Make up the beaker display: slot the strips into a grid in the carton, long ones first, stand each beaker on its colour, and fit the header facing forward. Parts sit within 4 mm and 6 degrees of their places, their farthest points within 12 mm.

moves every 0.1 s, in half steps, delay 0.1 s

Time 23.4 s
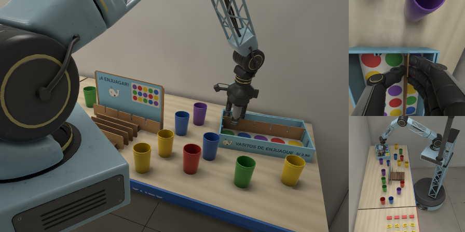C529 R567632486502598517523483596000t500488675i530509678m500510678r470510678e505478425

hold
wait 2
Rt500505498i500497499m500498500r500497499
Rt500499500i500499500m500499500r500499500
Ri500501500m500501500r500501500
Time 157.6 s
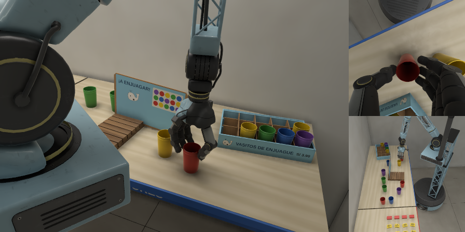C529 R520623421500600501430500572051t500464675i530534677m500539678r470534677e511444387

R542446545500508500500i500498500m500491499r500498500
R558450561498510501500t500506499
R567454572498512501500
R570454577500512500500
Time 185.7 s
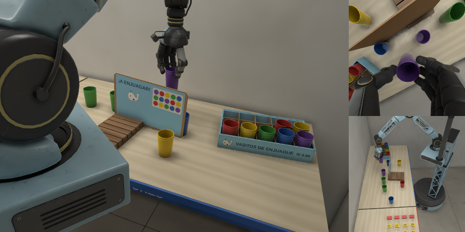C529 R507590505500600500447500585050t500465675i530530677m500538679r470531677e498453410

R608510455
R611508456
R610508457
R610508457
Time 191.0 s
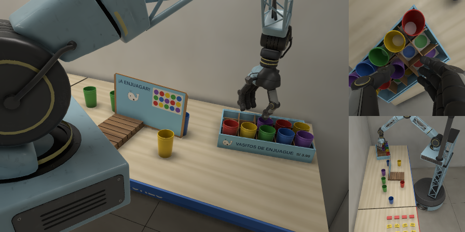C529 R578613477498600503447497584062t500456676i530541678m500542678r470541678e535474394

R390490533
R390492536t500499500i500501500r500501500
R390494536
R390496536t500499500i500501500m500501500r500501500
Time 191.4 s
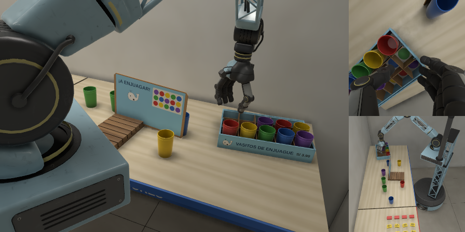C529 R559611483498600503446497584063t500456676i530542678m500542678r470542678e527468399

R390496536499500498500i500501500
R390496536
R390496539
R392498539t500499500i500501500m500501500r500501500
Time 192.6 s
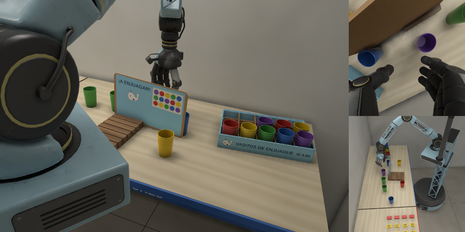C529 R491610508499600501447498584067t500454676i530544678m500544678r470544678e490462422

R395502545m500501500
R393500546t500499500i500501500r500501500
R393502543m500501500
R391502540i500502500m500501500r500502500
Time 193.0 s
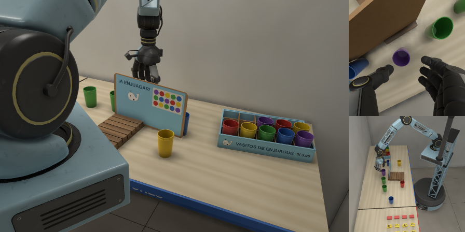C529 R469611517499600501447498585068t500453676i530544678m500544678r470544678e479465429

R391502537t500499500m500501500r500501500
R390500536502500499500i500501500
R389502531
R387502526t500498500i500501500m500501500r500501500
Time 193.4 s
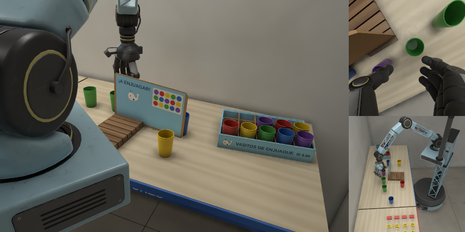C529 R447611524500600501447499585069t500453676i530546678m500545678r470545678e465469435

R387500523500500500500
R386500518m500501500
R386500516m500501500
R385502511i500501500m500502500r500501500
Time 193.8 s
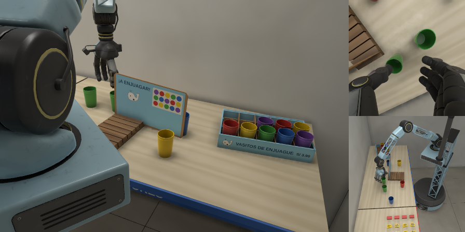C529 R424611528500600501447499585071t500451675i530546678m500546678r470546678e452473439

R386500506
R383500500m500501500
R384500494
R386500493500498500500t500499500i500501500m500501500r500501500
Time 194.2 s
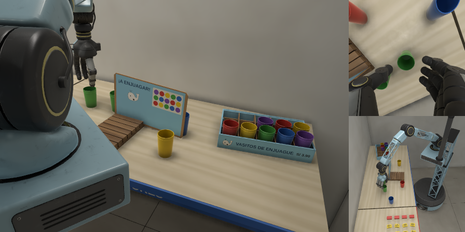C529 R401612529500600501447499585072t500451675i530547678m500547678r470546678e439476441

R386500490
R385500488500500500500
R385504488
R387506489t500498500i500501500m500501500r500502500
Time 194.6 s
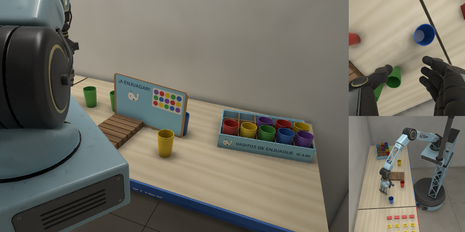C529 R381612527500600500446500584073t500451675i530547678m500548678r470547678e428479441

R396512490500500500500
R413516491
R444524494
R475522497
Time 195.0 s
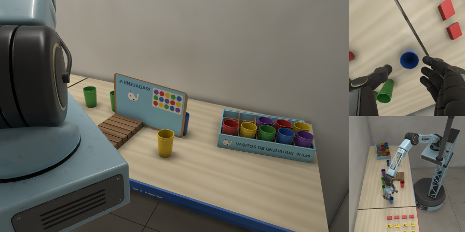C529 R360615525501600500447500585075t500449675i530548678m500548678r470548678e413486441

R494514499
hold
hold
hold
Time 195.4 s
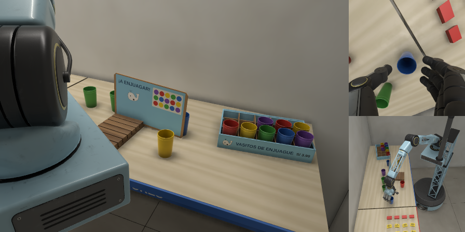C529 R359617525500600500447500585075t500449675i530548678m500548678r470548678e413488442

R502500499
hold
hold
R502498499
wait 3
R500510500t500501500i500499500m500499500r500499500
R499522498t500504500i500498500m500498500r500498500
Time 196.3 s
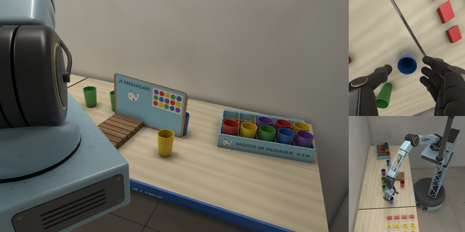C529 R360617525500600500447500584075t500449675i530548678m500548678r470548678e413488442

R499530498t500501500i500499500m500499500r500499500
R500528500t500504500i500496500m500496500r500496500
R500524500t500507500i500493500m500493500r500493500
R500520500t500510500i500490500m500490500r500490500
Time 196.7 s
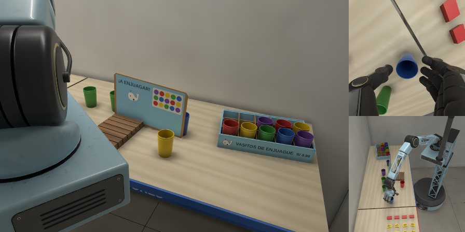C529 R360623525500600500447500585067t500453676i530544678m500544678r470544678e412491443

R499512498t500511500i500489500m500489500r500489500
Rt500502500i500499500m500499500r500499500
Rt500505500i500498500m500498500r500498500
Rt500507498i500498499m500496499r500498499
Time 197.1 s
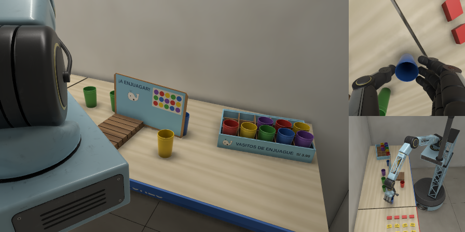C529 R359625525500600500447500584054t500460676i530537678m500538678r470538678e412492443

hold
R502490499t500507499i500496499m500494499r500496500
R502474499m500493499
R507448499
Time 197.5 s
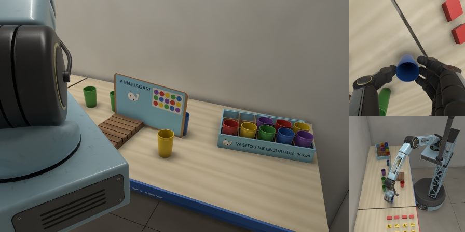C529 R359624525500600500447500584051t500464675i530533677m500538678r470534677e412492443

R520422499i500498500m500491499r500498500e528450487
R543410499t500506499i500498500
R571414499
R591428498
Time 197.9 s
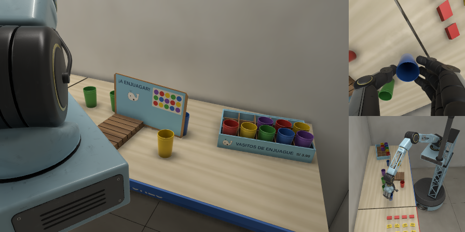C529 R367607524500600501446499584051t500464675i530531677m500539678r470532678e420479439

R604442498
R611456497
R614466497
R617474498
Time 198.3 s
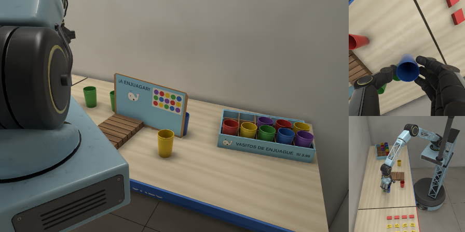C529 R388598524500600501446499584051t500464675i530531677m500539678r470532677e433468435

R618478496
R620482492
R618484489
R618486486
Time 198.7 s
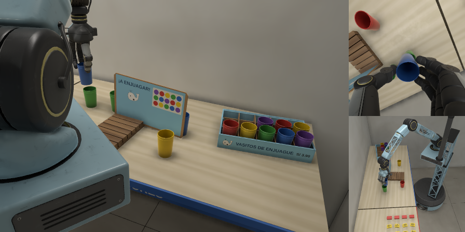C529 R412594523500600501446499584051t500464675i530531677m500539678r470532677e447461432

R617486485
R617488482
R617490479
R618492476
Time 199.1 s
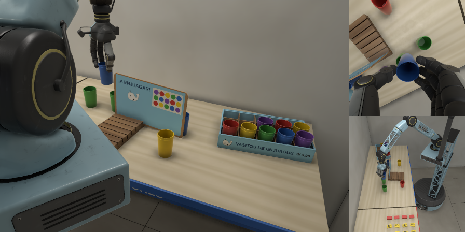C529 R432592520500600501446499584051t500464675i530531677m500539678r470532677e456457428

R618492476
R616494475
R617498472
R615498470
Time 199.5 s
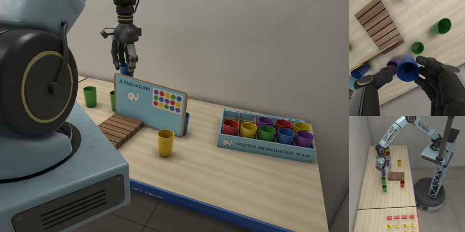C529 R459591515500600501446499584051t500464675i530531677m500539678r470532677e471453422

R614498469
R614498469
R616498468
R614498466
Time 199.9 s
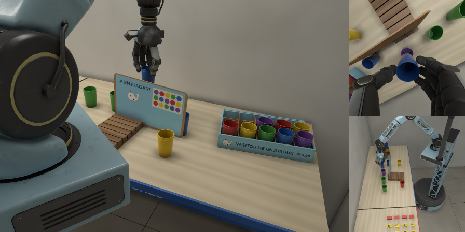C529 R482590508500600501446500584051t500464675i530531677m500539678r470532677e483451416

R613498464
R613498464
R613498464
R615498463
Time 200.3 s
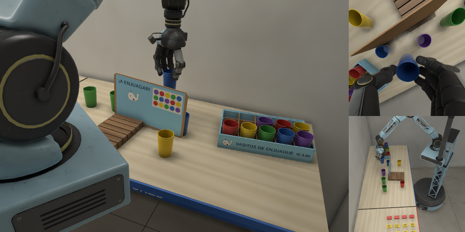C529 R502590502500600501446500584051t500464675i530531677m500539678r470532677e491451411

R613498462i500499500m500490498r500499500
R613498462
R612498460
R612498460
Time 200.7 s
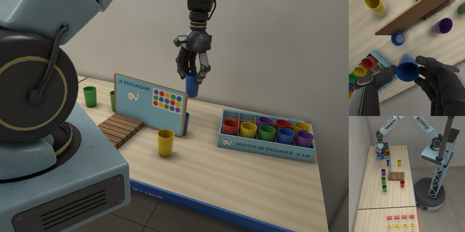C529 R525590495500600501446499584051t500464675i530530677m500538678r470531677e501451405

R611498459
R611498459
R611500456
R612502457
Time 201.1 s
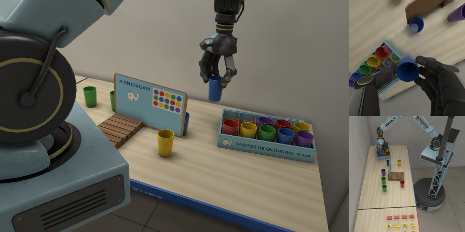C529 R550590486500600501446500584051t500464675i530530677m500538678r470531677e514454398

R611504459
R606512460
R599522460
R580530468
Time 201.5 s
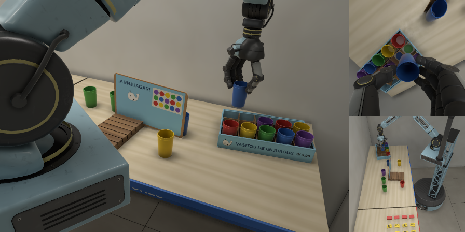C529 R571592478500600501446500584051t500464675i530530677m500538678r470531677e524459393

R549536481
R521528494499500498500
R504514499
hold
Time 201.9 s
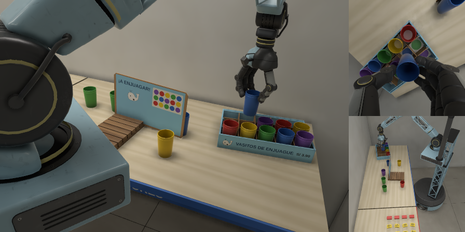C529 R578597475500600500446500584051t500464675i530530677m500538678r470531677e528464393

hold
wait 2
R500500500
R500500500
R498500501
